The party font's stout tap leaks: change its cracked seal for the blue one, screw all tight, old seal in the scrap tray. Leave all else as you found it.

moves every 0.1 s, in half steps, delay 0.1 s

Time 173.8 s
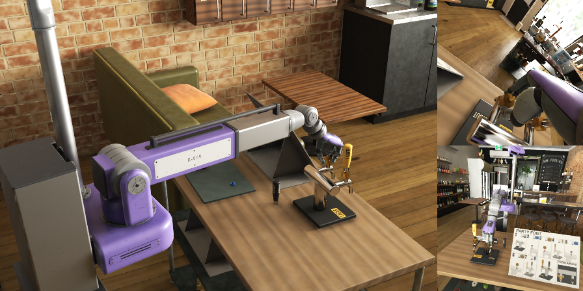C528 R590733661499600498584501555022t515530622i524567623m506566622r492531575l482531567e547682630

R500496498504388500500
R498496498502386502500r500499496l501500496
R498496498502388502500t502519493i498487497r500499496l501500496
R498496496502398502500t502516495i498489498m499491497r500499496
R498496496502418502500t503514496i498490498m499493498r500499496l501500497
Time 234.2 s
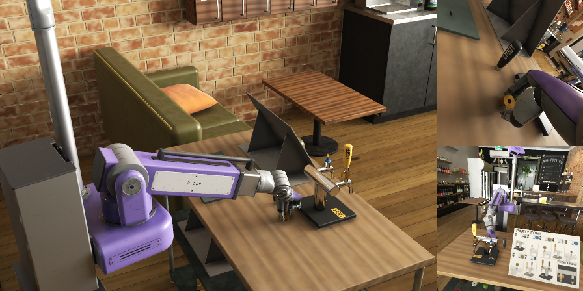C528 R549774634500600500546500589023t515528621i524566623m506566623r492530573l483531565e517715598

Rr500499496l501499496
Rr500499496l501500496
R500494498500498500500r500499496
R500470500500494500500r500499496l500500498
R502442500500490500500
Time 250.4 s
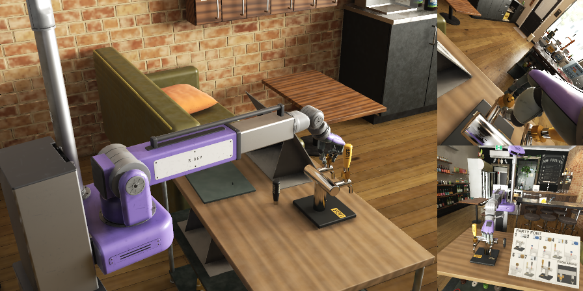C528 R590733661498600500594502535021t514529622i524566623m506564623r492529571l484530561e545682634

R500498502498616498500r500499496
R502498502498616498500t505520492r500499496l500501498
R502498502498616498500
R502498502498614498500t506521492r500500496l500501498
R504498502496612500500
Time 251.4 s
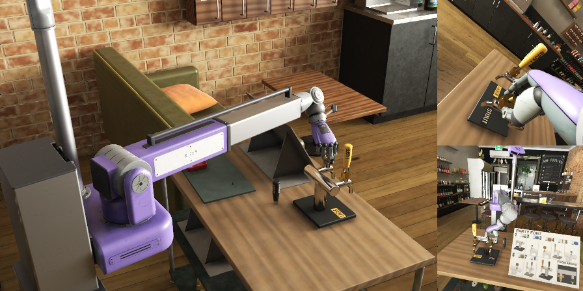C528 R590733661500600500529500404021t513529621i524566623m506564623r492528564l483531556e559682670

hold
R500498498
Rt508520493
hold
hold
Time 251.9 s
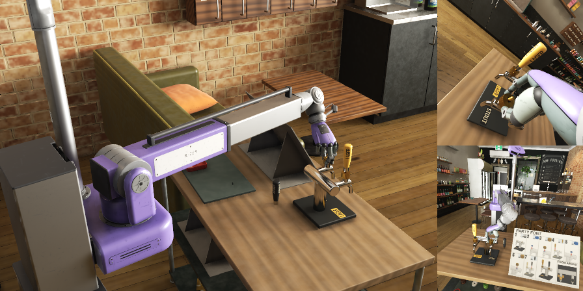C528 R589733661500600500529500404021t515529621i524567623m506564623r492528564l483531556e559682670

R500498498
hold
hold
hold
R504498498t503514495i499493498m500494497r500500499
R508496498500494500500t501504499i500498500m500498499
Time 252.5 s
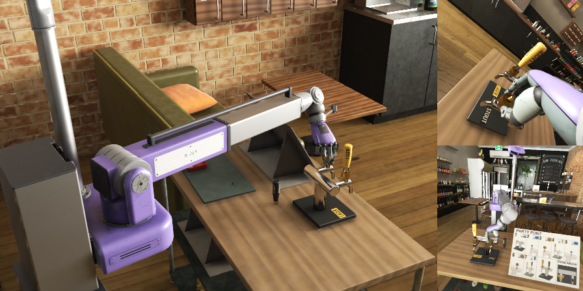C528 R589733661500600500529500404021t516529621i524567623m506563623r492528564l483531556e558682670

R508496498500468500500t500499500i500501500m500501500r499500500
R506496498500438500500r499500500
R502498498502410500500t502500500i500501500r500500499
R500498498502394500500i500502500m500500499r500500499
R498498496500386498500t500498499i500504500m500502499
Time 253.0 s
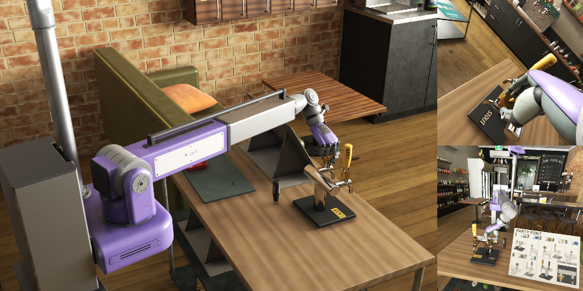C528 R590733661499600500572501430026t516526622i524568623m505566623r492528565l483531556e548682659

R498498496502388498500t499496499i500505500m500507500r500500503l500500502
R498498496502388500500t498496499i500503500m501507500r500501506l500500508
R498496496502386500500t499498500i500501500m501504500l500499508
R498496496504386498500t499500501r499502508l499500506
R500496496504386500500r499502506
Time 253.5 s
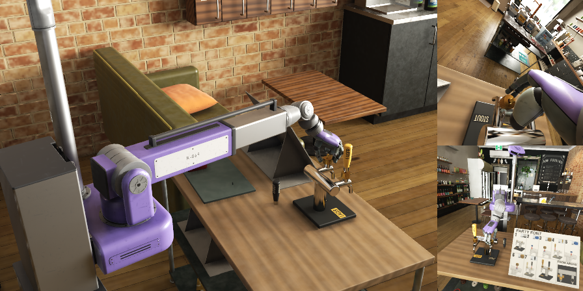C528 R590733661499600498597501525036t515522621i524573623m506573622r492529571l483531563e545682635

R500498496504386500500l500501502
R502498498504386500500r500501503l500502506
R500496498504386502500
R500496498502388502500t500502500
R500496498502398502500t500505500i500497500m500496501l500500502
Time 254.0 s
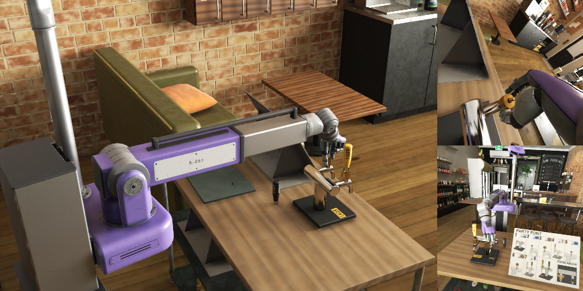C528 R590733661501600499527501596036t515522622i524573623m506573622r491531578l482532569e566682623

R500498498502418504500t500505500
R498498498502450504500t500505500i500496500m500496500
Rt500504500i500497500m500495500
R498496498t500499500i500496500
R500496500500508502500i500496500m500499500
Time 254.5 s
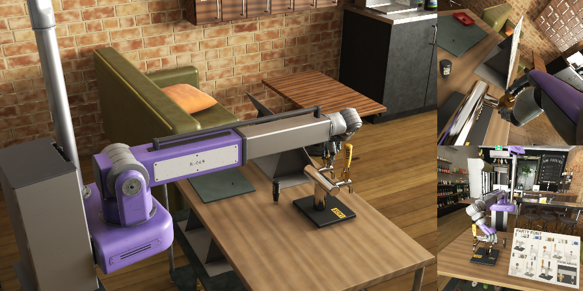C528 R590733661501600500479500598026t515527622i524569623m506568623r491531578l482532570e577682624

R500498498500534500500t501505499i499500500m500497499
R498498498500562500500t501514496i499496499m500493497r500499497l501500498
R496498498500588500500t502520493i499492498m499490496r500499496l502499496
R498498498500604500500t503521492i499489497m499489496r500499496
R498498500500610498500r500499496l502499496
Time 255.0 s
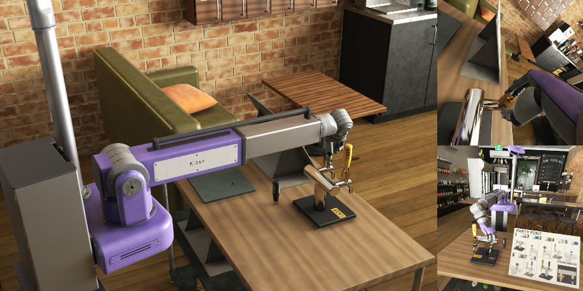C528 R590733661499600499520501598023t514529622i524567623m506565622r492531576l482532568e566682623

R498498500500614498500r500499496l501499496
R498496500500616498500t503521493r500499496l501499496
R498496500500614498500r500499496l501499496
R500498502498614496500r500499496l501500497
R500498502498614498500t504521492i498491498r500499496l501500498
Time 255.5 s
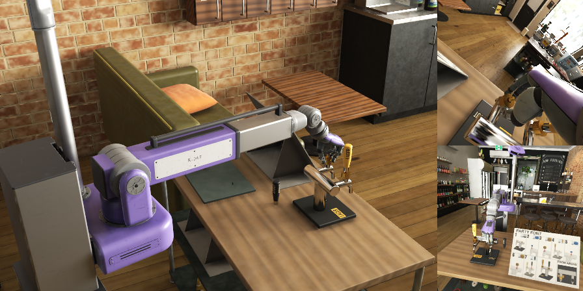C528 R590733661498600501597501525021t514529622i524566622m506564622r492529571l484530561e543682638

R502496500498616498500r500499496l500501498
R502498500498616498500
R502498500496614498500t505522492r500500496l500501499
R502496500496612500500
R502496500498602500500
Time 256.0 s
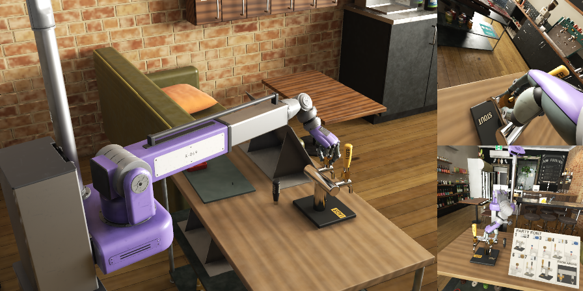C528 R590733661500600501571501429022t513529622i524566622m506564622r492528566l483531558e550682663

R502496498498584500500
R502496498498548502500
R504496498498518502500
hold
Rt507521492r500501497l501500500
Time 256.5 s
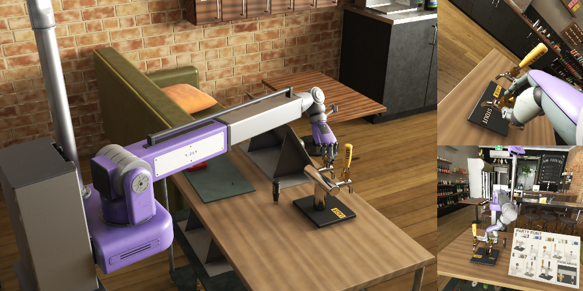C528 R590733661500600500528500404022t512529622i524566622m505565623r492528566l483531557e559682671

hold
R500498498
hold
hold
hold
